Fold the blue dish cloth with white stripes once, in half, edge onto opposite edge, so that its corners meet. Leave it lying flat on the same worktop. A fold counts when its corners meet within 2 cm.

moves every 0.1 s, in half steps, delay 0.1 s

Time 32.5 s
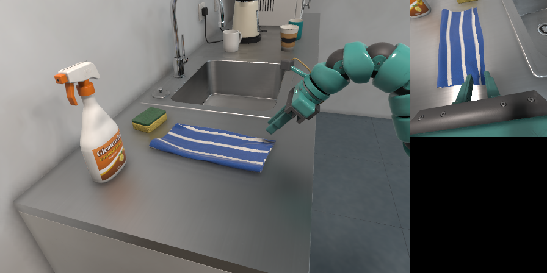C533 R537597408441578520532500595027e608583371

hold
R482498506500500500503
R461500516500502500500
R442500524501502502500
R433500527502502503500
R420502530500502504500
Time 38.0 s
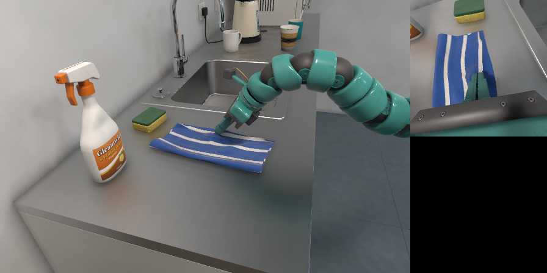C533 R504604418440577523536500593002e592578394

R500460500
R501464502
R502472499
R502484499
hold
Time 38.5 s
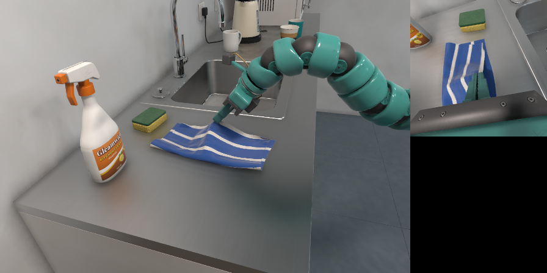C533 R503595419440577523536500593002e590572395

hold
hold
R506504506
R508510514
R508520518
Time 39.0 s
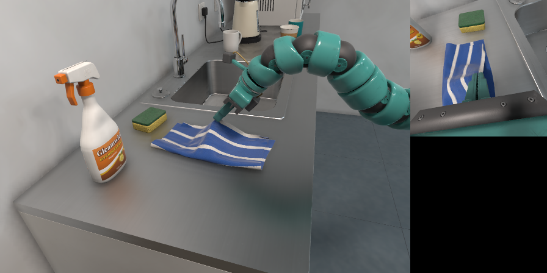C533 R504595420440577523536500593002e590572396

R506528515
R505534509
R503534505
R503530501
R503524501
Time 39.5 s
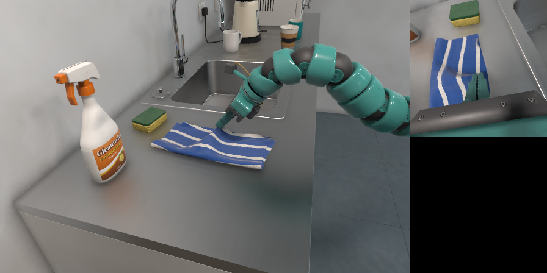C533 R505603423440577523536500593002e592578397

R502512499
hold
hold
R502496499501500502524
R502492499
R502484499501502502500
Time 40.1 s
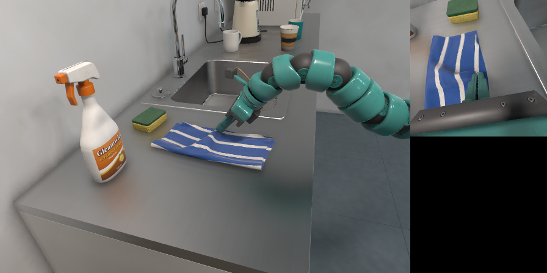C533 R505606423440576523536500593002e592580396

R500472500502504503500
R492458502503504505500
R480450509504506507500
R456454521504506507500
R436462532504506507500
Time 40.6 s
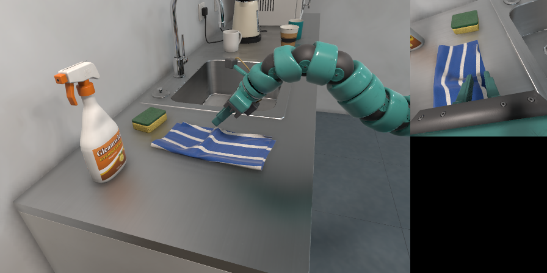C533 R503598425438574526539500592026e591576396

R424480537504506507500
R421496536502506508500
R434510529502506508500
R450514522501504506500
R467512510
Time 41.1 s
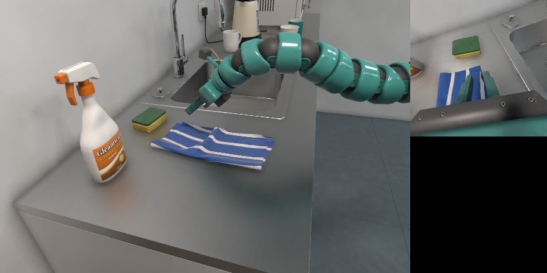C533 R484594434436569533545499589026e579564410

R482508506499500503500
R492502498
R499502498
hold
hold
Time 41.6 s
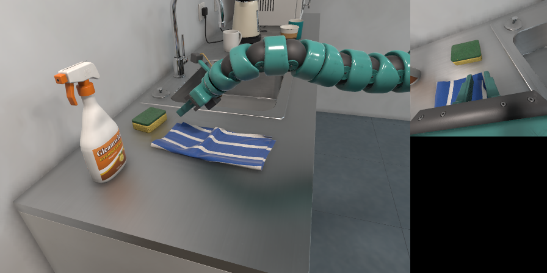C533 R479597436435568533545500589026e576561413

R502512496
R503526494
R503534494
R502530496
R503524498
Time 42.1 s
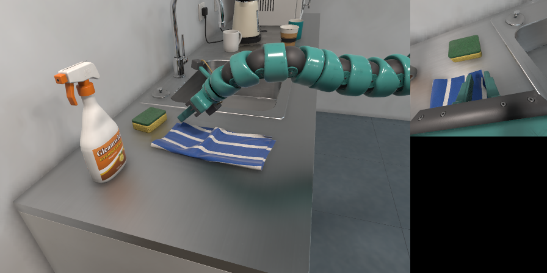C533 R479602435435568533545500589026e576565412

R502518496
R502510496
hold
hold
R501498497
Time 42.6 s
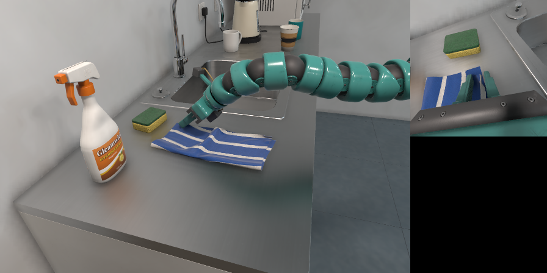C533 R479606435435568533545500589026e577568412

R501498497500500500496
hold
hold
hold
R501498497500500500496
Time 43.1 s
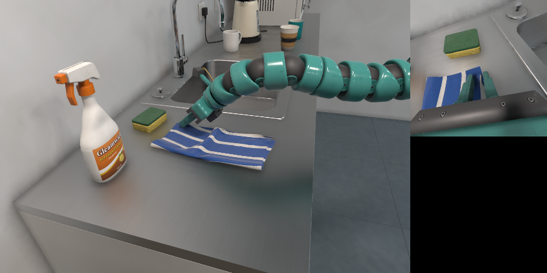C533 R479606435435568533545500589022e577568412

hold
R501498497500500500496
hold
R502498496500500500497
hold
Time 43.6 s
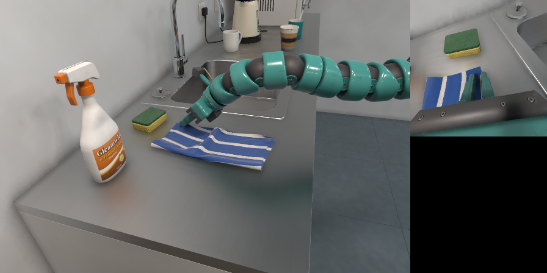C533 R479606435435568533545500589011e577568412

R502498499500500500497
hold
R502498499500500500497
hold
hold
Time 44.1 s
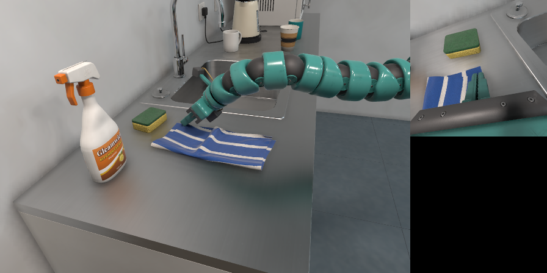C533 R479606435435568533545501589002e577568412

R501498497
hold
R501498495503500501506
hold
R500498496500500500500
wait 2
R502498496
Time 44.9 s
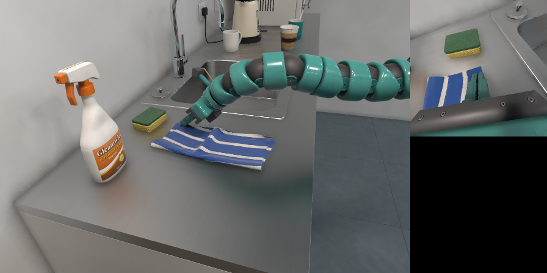C533 R479606435435568533545500589002e577567412

hold
R500498496
hold
hold
hold
R502484496500498500500
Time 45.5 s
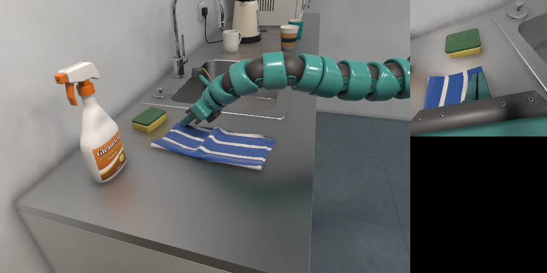C533 R479606435435568533545500589002e576567411

R499472494500494500500e497476511
R491466496500492500500e494458517
R483472503500492500500e487450521
R482492508500492500500e487458521
R485516511500492500500e487474521
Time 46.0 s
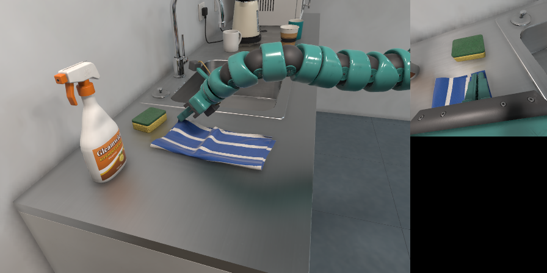C533 R477601434433568530541500591002e575560414

R491522508501492502500e494490517
R499524505501494502500
hold
R503504498500498500500
hold
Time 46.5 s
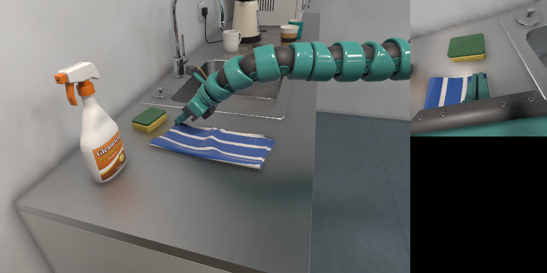C533 R474606437432568527536500593002e574559418

hold
R503496501500500500524
R504492502
R505482501
R510472497499500498500
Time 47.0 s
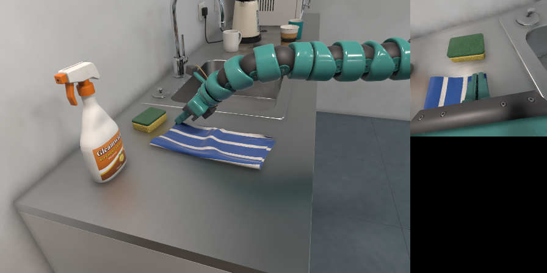C533 R475605437432568526536500593002e575558419

R522460490498500497500
R536452486500500496500
R552456477500500496500
R562462471500500496500
R574470464500500496500e545526462
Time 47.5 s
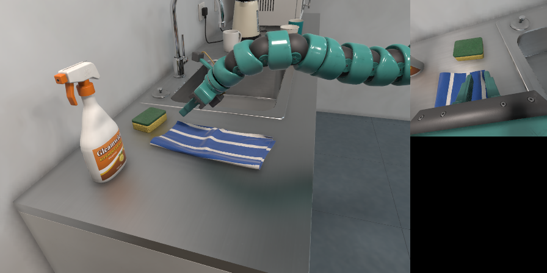C533 R482595435433570525536500593026e580560418

R584474461500502496500e551524445
R590480460499502494500e552524426
R593488458e553520412
R591496457499502494500e551516401
R586500462e543514399
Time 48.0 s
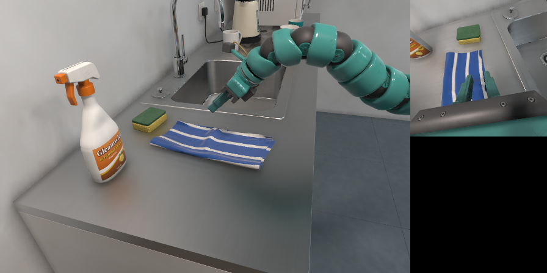C533 R504589426436572524536500593026e594567401

R585506463499502494500e536514403
R583508464500502493500e538510409
R579512464501502495500e535510417
R573516467501502495500
R565518472501502495500
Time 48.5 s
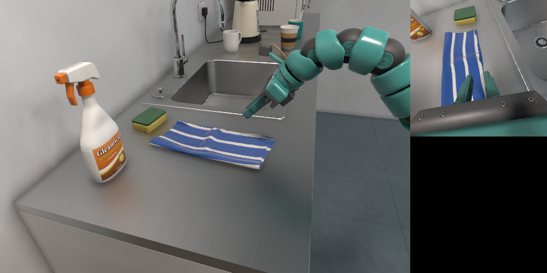C533 R526591417438575523537501593026e606570376

R548516479
R530512485
R516508491
R507502496
Re480530509
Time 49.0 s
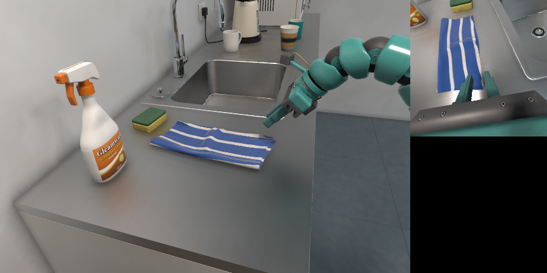C533 R537595412440576524537500593026e613571366

hold
hold
R502498496
R503498498500500500540
R502482499500498500540
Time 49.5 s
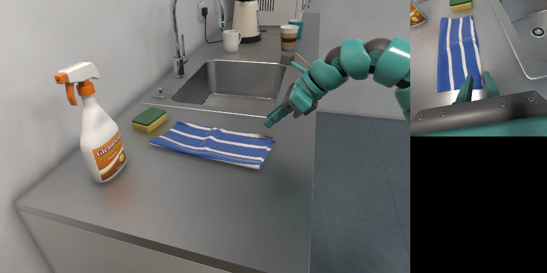C533 R537595412440576524538500593026e611575367

R502460499500498500540
R507440500500496500540
R514430504500496500540
R517426506500496500540
R521430509500496500540
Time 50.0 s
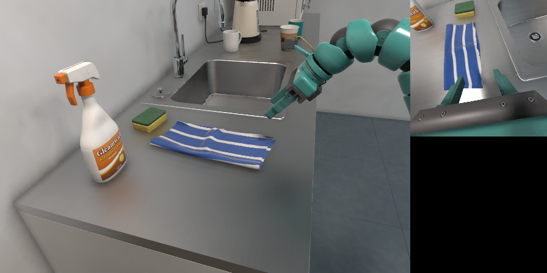C533 R538584413440577523535500594066e608568367

R524442509500496500525e498448504
R521452509e504452500
R514472504e504468500
R505488501
R502496499
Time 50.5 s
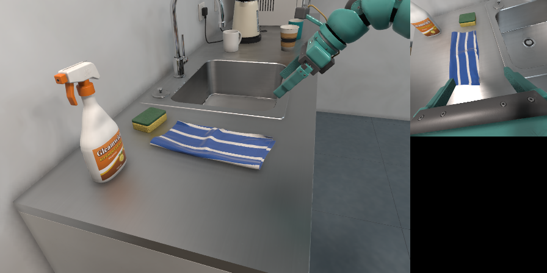C533 R543570415439576521533500595110e607556368

hold
R501498497500498500500
hold
hold
hold
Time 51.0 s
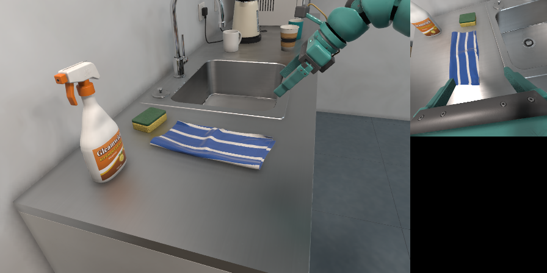C533 R543570415439577520532500595110e607555368

hold
hold
hold
hold
hold
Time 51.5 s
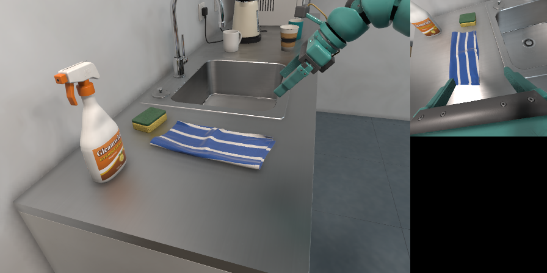C533 R543570415439577520532500595110e607555368

hold
hold
hold
hold
hold
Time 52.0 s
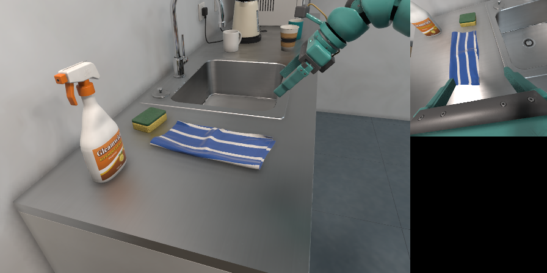C533 R543570415439577520532500595110e607555368

done
